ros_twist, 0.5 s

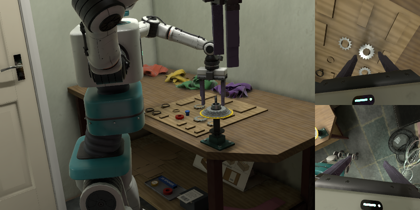R 333 -425 460, 0 0 -100, 0 -100 0, 128. L 459 413 59, -1 0 -100, 88 -47 -1, 83. Base. Camera 136 -1299 650, 4 95 -32, 99 -6 -8

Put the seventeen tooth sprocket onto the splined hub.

right_twist: {linear: {x: 0.000, y: 0.000, z: 0.000}, angular: {x: 0.00, y: 0.00, z: 0.00}}
right_gripper: {position: 0.128}
left_twist: {linear: {x: 0.002, y: 0.013, z: -0.010}, angular: {x: 0.00, y: 0.00, z: 0.00}}
left_gripper: {position: 0.083}
cmd_vel: {linear: {x: 0.000, y: 0.000}, angular: {z: 0.000}}
